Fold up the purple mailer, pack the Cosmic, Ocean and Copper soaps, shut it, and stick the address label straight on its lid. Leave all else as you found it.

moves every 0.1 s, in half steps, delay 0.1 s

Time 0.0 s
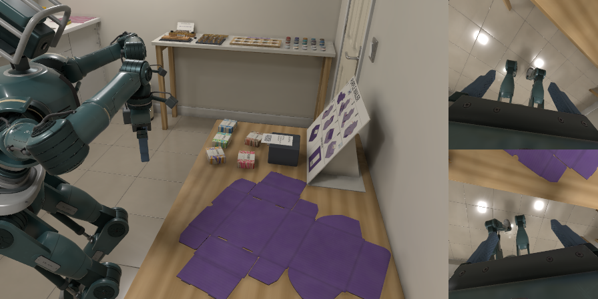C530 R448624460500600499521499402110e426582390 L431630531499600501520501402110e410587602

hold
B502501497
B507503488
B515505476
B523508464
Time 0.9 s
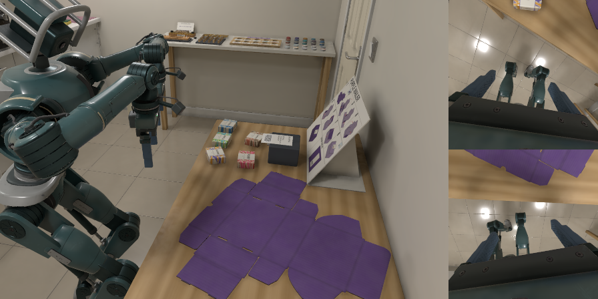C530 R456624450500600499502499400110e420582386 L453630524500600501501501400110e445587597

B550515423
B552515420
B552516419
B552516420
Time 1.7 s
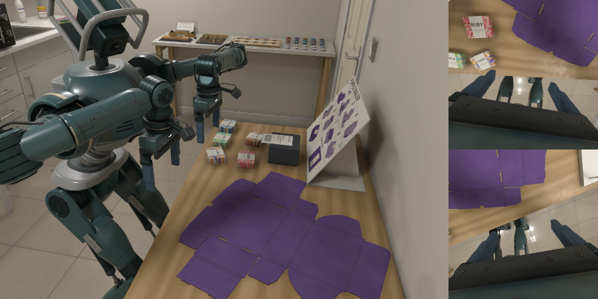C530 R466624424500600499459499409110e406582381 L495630492500600501458501409110e519587561

B530510452
B524508463
B517506474
B509503486
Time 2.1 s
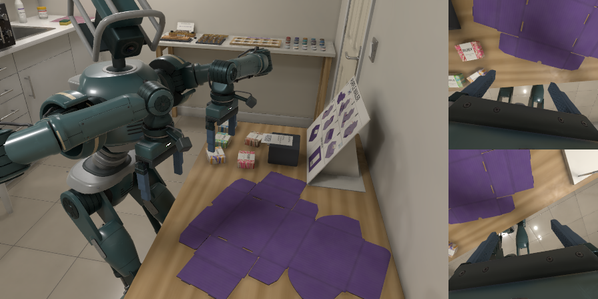C530 R466624417500600499449499414110e402582381 L502630481500600501449501414110e533587549

hold
hold
hold
hold
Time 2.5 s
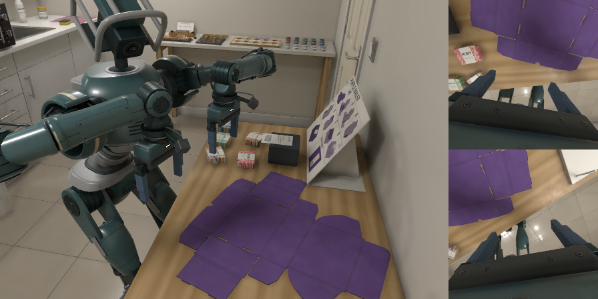C530 R466624416500600499448499415110e402582381 L503630480500600501448501415110e536587546

hold
hold
R523512507500500500490 L497520506500498500460
R549526514 L493544511500496500460
R582542522498500498500 L490574517500494500460
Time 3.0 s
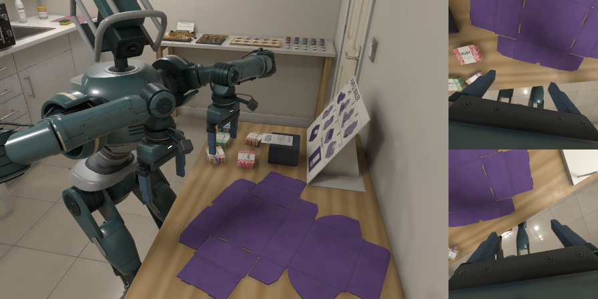C530 R469626417500600499448499415106e403582381 L502633480500600501448501414106e536588546

R601550529499500496500 L487594521498494500465
R615558533499500496500 L484608518498494502500
R619560533499500496500e611510534 L480614512
R621560533499500496500e608512542 L480610499500496500500
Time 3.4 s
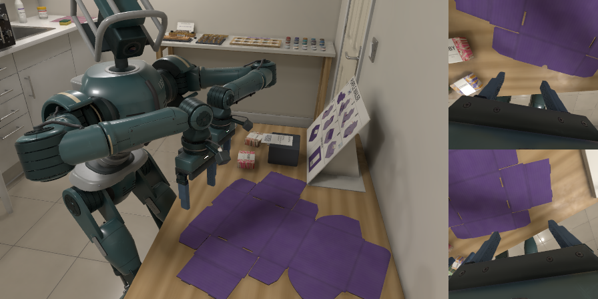C530 R493638423502600498448499415100e428583386 L499656484500600500452500412066e538601549

R617562533499500496500e601520547 L479600491
R607578532501500496500e593534548 L483578490
R591594528 L489556491
R568604521502500500500 L497536494
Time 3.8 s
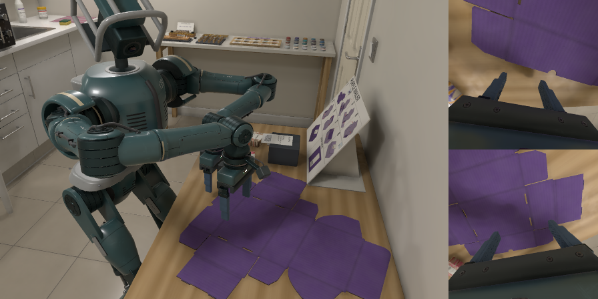C530 R513651429503600498448500415100e444587393 L496672483500600500453500412066e538608545

R545606514503500504500 L498526498
R527588507 L500520500
R514562504 L500518500
R506540503 L500512500
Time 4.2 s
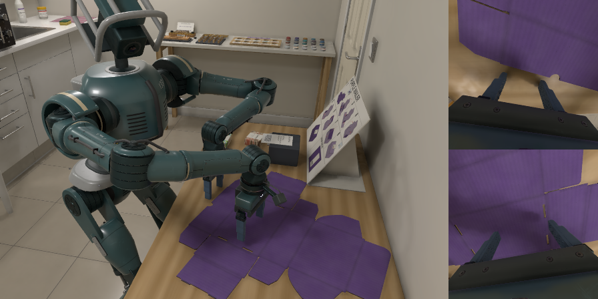C530 R522672432500600500448500414100e456600400 L495677482500600500453500412067e538612544

R502532500500500500500
R502528498
R500526498
R500518500
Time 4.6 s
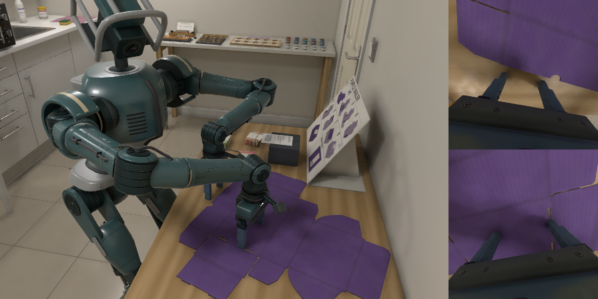C530 R522677432500600499448499414100e457602401 L495677482501600501453501412067e538612543

hold
R500520500
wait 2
R500528500 L506506497
R500534500 L513504492
R500536500 L522502489
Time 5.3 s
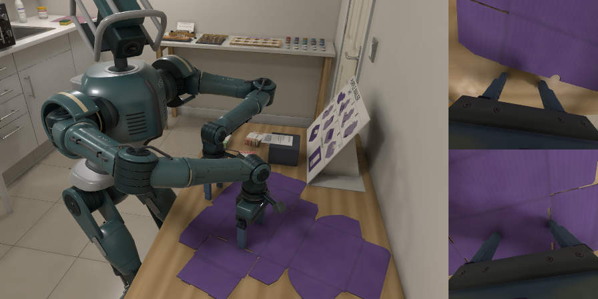C530 R522677432500600499448499414100e457603401 L495677482500600501453501412067e537612543

L524502487498502502500
L519498490494502503500
L515496494489502505500
R500536500 L513494494487500504500
